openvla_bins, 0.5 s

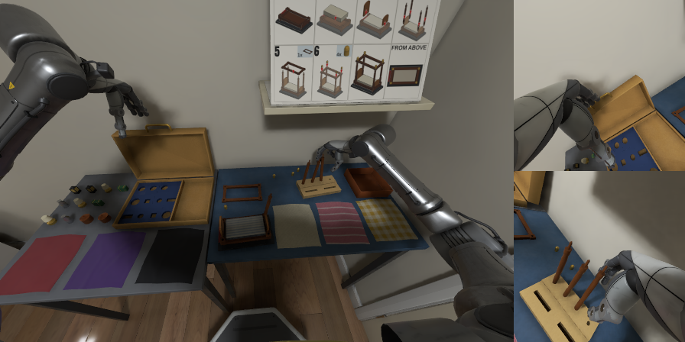R 302 -30 759, -8 69 72, -52 -65 56, 55, tips 13 15 134, 26 86 135, 7 86 135, -11 44 71. L -357 -143 507, 0 71 71, 7 71 -70, 104, tips 9 10 133, 25 -112 135, 7 -113 135, -11 -113 131. Base. Head -4 45. Camera 631, 0 -70 -71

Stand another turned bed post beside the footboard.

122 131 123 130 127 129 108 128 134 128 127 123 128 128 124 128 128 128 128 128 128 128 128 128 128 255 128 128 128 128 128 128 128 128 128 128 128 128 128 128 128 128 128
